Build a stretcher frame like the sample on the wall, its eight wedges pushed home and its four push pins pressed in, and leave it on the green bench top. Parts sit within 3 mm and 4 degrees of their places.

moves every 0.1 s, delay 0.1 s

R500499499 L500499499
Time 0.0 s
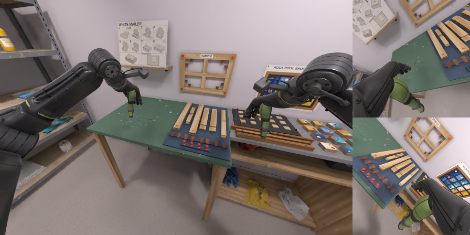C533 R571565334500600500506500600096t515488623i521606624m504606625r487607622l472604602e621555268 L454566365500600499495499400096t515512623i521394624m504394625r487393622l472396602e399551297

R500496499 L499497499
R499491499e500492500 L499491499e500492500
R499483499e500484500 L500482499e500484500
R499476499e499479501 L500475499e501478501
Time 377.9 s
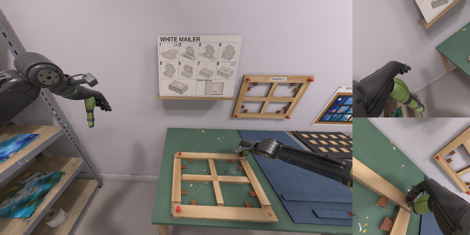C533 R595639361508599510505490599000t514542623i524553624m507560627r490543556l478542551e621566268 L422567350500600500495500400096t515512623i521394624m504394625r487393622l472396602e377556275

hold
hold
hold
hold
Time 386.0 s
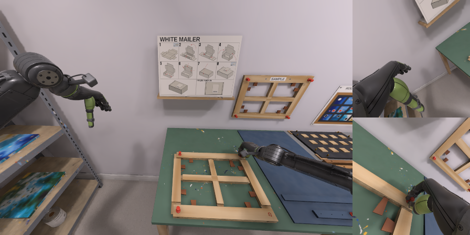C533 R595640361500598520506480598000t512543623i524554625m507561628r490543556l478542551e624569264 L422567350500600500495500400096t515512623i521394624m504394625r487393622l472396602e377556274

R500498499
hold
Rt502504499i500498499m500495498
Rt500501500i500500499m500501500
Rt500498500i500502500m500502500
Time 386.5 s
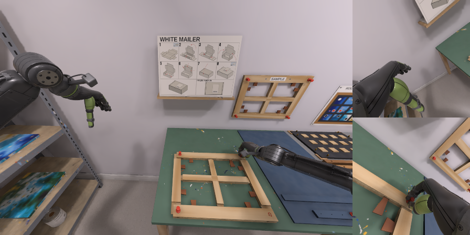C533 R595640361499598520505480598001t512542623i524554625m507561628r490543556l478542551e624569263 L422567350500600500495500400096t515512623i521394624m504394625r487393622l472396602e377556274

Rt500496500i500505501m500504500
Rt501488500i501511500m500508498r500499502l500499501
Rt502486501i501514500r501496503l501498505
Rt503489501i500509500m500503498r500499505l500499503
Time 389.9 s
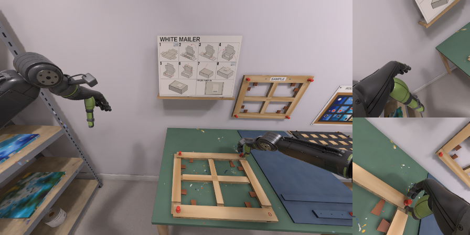C533 R596638363500600500505500600026t515526624i524567625m507568626r490540566l479539559e619563271 L422567350500600500495500400096t515512623i521394624m504394625r487393622l472396602e377556274

hold
hold
Rt500505500i500495500m500494499
hold
Ri500495500m500494500
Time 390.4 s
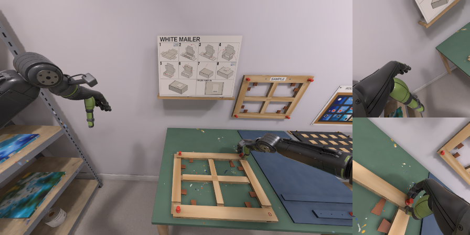C533 R596640363501600500505500600024t515527624i524566625m507567626r490540566l479539559e619564272 L422567350500600500495500400096t515512623i521394624m504394625r487393622l472396602e377556274

Rt500504500i500495500m500495500
Rt500504500i500495500m500495500
Rt500504500i500495500m500495500
Rt499504500i500495500m500495500
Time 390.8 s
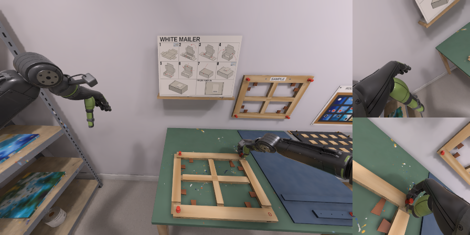C533 R596640363501600500505500600011t516533624i524559625m507559625r490540566l479539559e619564272 L422567350500600500495500400096t515512623i521394624m504394625r487393622l472396602e377556274

Rt499504500i500495500m500495500
Rt500505500i500495500m500494500
Rt500503499i500499499m499498499
Rt501508497i499497498m499496497r500500499l500500499
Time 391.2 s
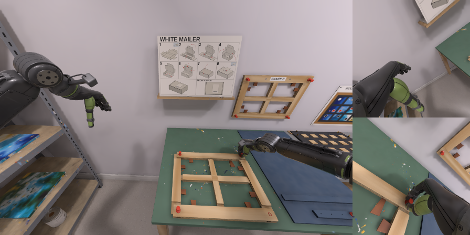C533 R596639363501600500505500600005t515535625i524554626m507556627r490540566l479539559e619564272 L422567350500600500495500400096t515512623i521394624m504394625r487393622l472396602e377556274

Rt501514495i498495498m499493496r500500497l501500497
Rt501510497i499497499m500495498
Rt500509497i499496499m500495498r500500497
Rr500500497l501500498
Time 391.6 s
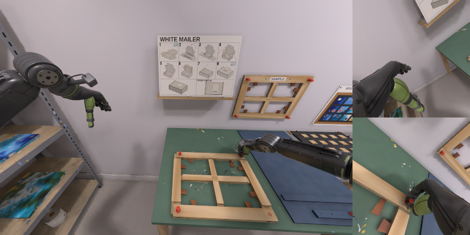C533 R596640363501600500505500600002t516537624i524554625m506555625r490540563l479539557e619564272 L422567350500600500495500400096t515512623i521394624m504394625r487393622l472396602e377556274

Rl500500498
Rr500500497l500500498
Rr500500497l500500498
hold
Ri499496498r500501498l500501498
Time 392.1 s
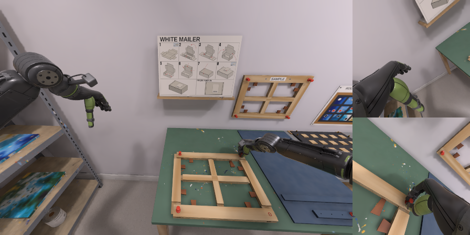C533 R596640363501600500505500600002t515537624i524553625m506555625r490540559l479539554e619564272 L422567350500600500495500400096t515512623i521394624m504394625r487393622l472396602e377556274

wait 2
Rr499501499l500501499
R500501499
R500504498
R500506498t499510497r500501499l500501499
R500509497t499512496i499496499
R499512497t500513495i499495498m500495498r500502499
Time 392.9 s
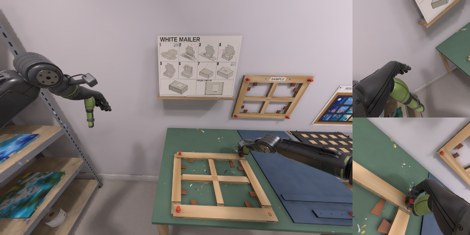C533 R596640363501600501506499600002t515537624i524553625m506554625r490542557l478541551e619564272 L422567350500600500495500400096t515512623i521394624m504394625r487393622l472396602e377556275

R499514496499501500500t500514495
R500515496t502514495m500494498
R500515495
R500513496
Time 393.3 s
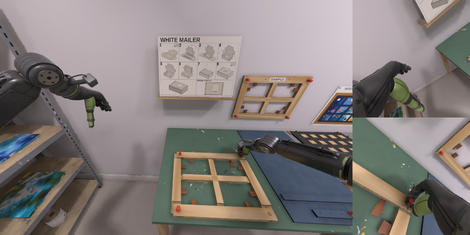C533 R596640364501600502507498600002t515536624i524552624m506554624r490543556l478542551e619565273 L422567350500600500495500400096t515512623i521394624m504394625r487393622l472396602e377556275

R500509496
R500505496
R499502497
R499500498
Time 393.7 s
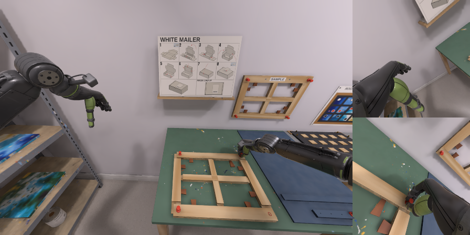C533 R596640364501600501506499600002t515537624i524552624m506554624r490543556l478542551e619565272 L422567350500600500495500400096t515512623i521394624m504394625r487393622l472396602e377556275

hold
hold
hold
hold
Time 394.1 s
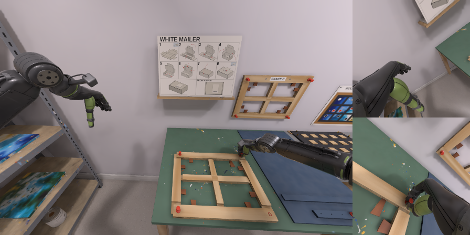C533 R596640363501600501506499600002t516537624i524553624m507555625r490543556l478542551e619564272 L422567350500600500495500400096t515512623i521394624m504394625r487393622l472396602e377556274

hold
Rt500507498i499497499m500496498
R499500498t500501500i500499500m500499500
Rt500498500i500502500m500502500
Rt500496500i500504500m500505500
Rt500490500i501512500m500513500r500499502l500499501
Ri500515500m500514501r500496504l501498505
Rt500494500i500510500m500509500r500499505l500499503
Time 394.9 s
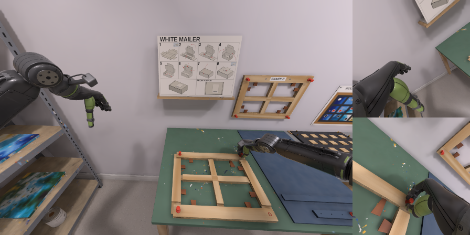C533 R596640363501600500506500600012t515532624i524558625m507560624r490543556l478542551e619564271 L422567350500600500495500400096t515512623i521394624m504394625r487393622l472396602e377556274

Rm500502500r500499503l501498506
Rm500499500r500501504
hold
Rr500501503l500500502
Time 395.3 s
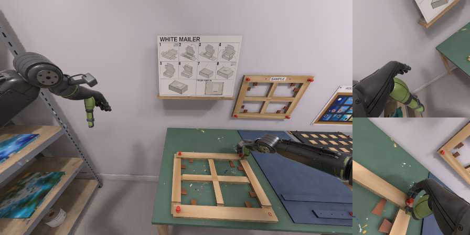C533 R595640363501600500506500600027t515526624i524568625m507568625r490541561l479539557e619564271 L422567350500600500495500400096t515512623i521394624m504394625r487393622l472396602e377556274

Rr500500502
R500498499
Rr500499501
R500494499r500499501
